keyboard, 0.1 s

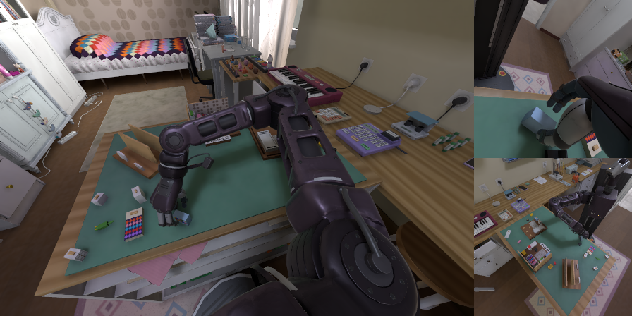R -161 406 183, 1 100 0, -35 0 -94, 34, tips 12 16 104, 20 63 105, 5 63 105, -8 34 55, -18 33 50. Base. Head -38 46. Camera 464, -1 73 69, 100 1 0

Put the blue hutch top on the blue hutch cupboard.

> f7
